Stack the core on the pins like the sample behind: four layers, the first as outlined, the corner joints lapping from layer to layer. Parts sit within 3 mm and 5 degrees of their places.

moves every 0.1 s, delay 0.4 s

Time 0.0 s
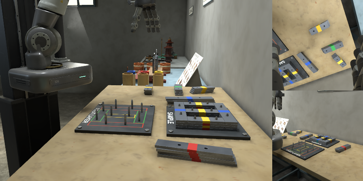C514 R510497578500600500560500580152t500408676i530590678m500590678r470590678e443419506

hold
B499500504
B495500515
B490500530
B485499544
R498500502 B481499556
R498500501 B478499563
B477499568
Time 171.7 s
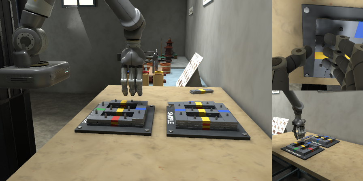C514 R502560500500600500490500400021t500477676i530521678m500521678r470521678e432422512

R559500520500497499500
R559500520500497499500
R558500520
R552502517501498499500
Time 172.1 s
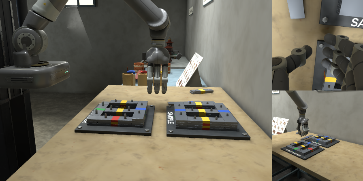C514 R528560509499600500494500400021t500477676i530521678m500521678r470521678e449433516

R543505514501498499500
R530512509
R519519506500499499500
R509519502
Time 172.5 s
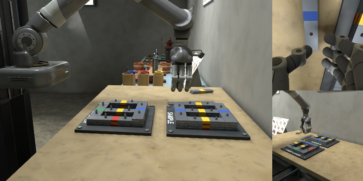C514 R553560517498600500498500400021t500477676i530521678m500521678r470521678e464449520

R502514500
R499506499
hold
R500500500500500499500
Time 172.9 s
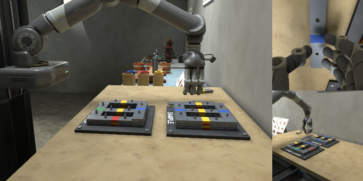C514 R563567520498600500499500400021t500477676i530521678m500521678r470521678e472461521

hold
hold
R502503499500499500500
R503507498500497500500
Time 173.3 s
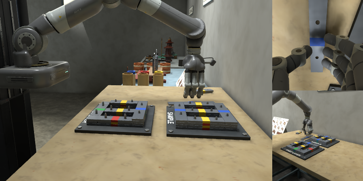C514 R563569520499600500499500400021t500477676i530521678m500521678r470521678e472461521

R503513499
R502516500500499500500
R500514500
R499510499
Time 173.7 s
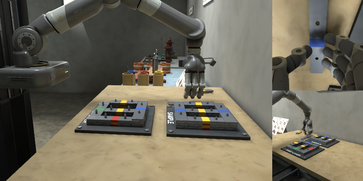C514 R563570520500600500501500400021t500477676i530521678m500521678r470521678e473462520

R500505499
hold
hold
Rt500501500
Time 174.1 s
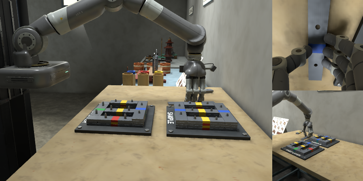C514 R564576520499600500502500400021t500477676i530521678m500521678r470521678e474465520

hold
Rt500505500i500495500m500495500r500495500
hold
Rt500505500i500495500m500495500r500494500
R499502501t500501500i500494500m500494500r500494500
Ri500494500m500499500r500499500
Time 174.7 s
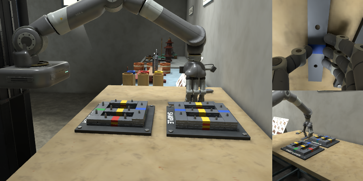C514 R564576520500600500502500400020t500477676i530521678m500521678r470521678e475465520

Rt500506498i500497499m500497499r500497499
Rt500514495i500494497m500494497r500494497
Rt500522491i500490496m500490496r500490496
Rt500523490i500489495m500489495r500488495
hold
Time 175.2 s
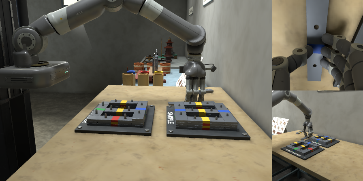C514 R564576520500600500502500400015t500478677i530516679m500517679r470517679e474465520

hold
R499496501
R499488500
R498472499500501500500
R495461497500502500500
R485461494500507500500
R474471489500513500500
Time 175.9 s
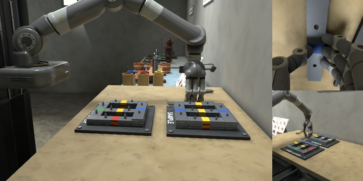C514 R564575520499600500502500400015t500478676i530517678m500517678r470517679e474464520

R462483483500518500500
R452492478500523500500
R445497475500526500500e467464495
R443498475500528501500e466467494
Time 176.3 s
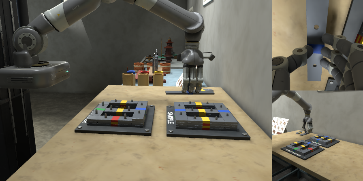C514 R557560517500600500491500400015t500478676i530517678m500517678r470517679e466452520

R442498474500528501500
R443498474500528501500
R442498475500527501500
R442498475500527501500
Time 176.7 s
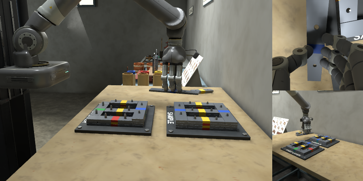C514 R534559507501600500454501411015t500478676i530517678m500517678r470517679e451436519

R443498474500528501500
R443498475500528501500
R443498475500528501500
R443498475500527501500
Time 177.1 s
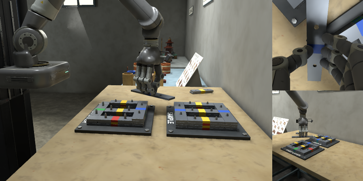C514 R508559496501600501421501439015t500478676i530517678m500517678r470517679e436425517

R445498475500526502500
R450499477500524502500
R460499481500520501500
R470499486499514501500
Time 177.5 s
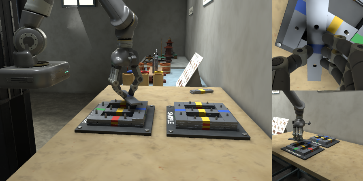C514 R482559485501600501402502478015t500478676i530517678m500517678r470517679e420417513

R483501492499508501500
R494504496500503501500
R499503498500501501500
hold
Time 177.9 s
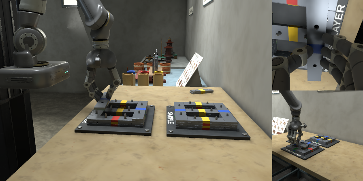C514 R463559477501600501400501510015t500478676i530517678m500517678r470517679e408414509

hold
R501500499
R502502499500499500500
R501504499
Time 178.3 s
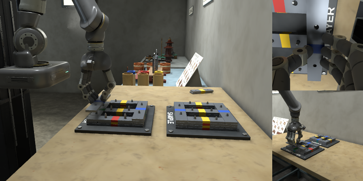C514 R461561476500600501401500513015t500478676i530517678m500517678r470517679e409414509

R499506500
R499510500
R500512500
R500509500
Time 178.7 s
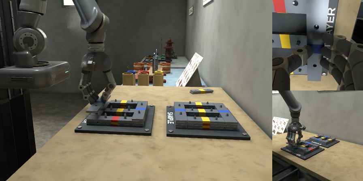C514 R462562476500600501401500512015t500478676i530517678m500517678r470517679e411415509

R499504500
hold
hold
hold
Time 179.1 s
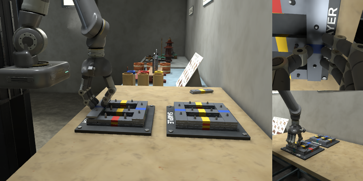C514 R462567476500600501401500512015t500479676i530517678m500517678r470517679e417416510

R500501500t500521491i500490496m500490496r500490496
Rt500512495i500496498m500495498r500495498
R500500500t500502498i500502499m500502499r500502499
R500499500t500498500i500504500m500504500r500504500
R499493500t500498500i500504500m500504500r500504500
R500487501r500503500
R503484503500498500500i500501500m500501500
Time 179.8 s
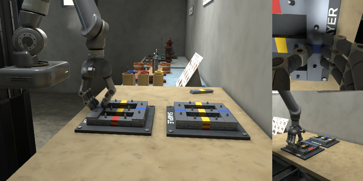C514 R462567476500600501401500512015t500479676i530517678m500517678r470517678e417416510

R508484507500496500500
R516490516500491500500
R525497525500487500500
R534500533500483500500
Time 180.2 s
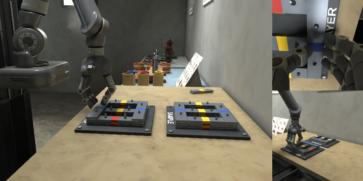C514 R462563477500600501401500512020t500477676i530521678m500521678r470521678e412415510

R540500539500479500500
R542500542500477500500
R544500543500476500500
R544500543501477499500
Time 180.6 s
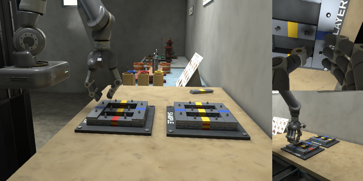C514 R471560485500600500400500496021t500477676i530521678m500521678r470521678e414415513

R543500543501477499500
R543500543501477499500
R544500543501477499500
R544500543501477499500
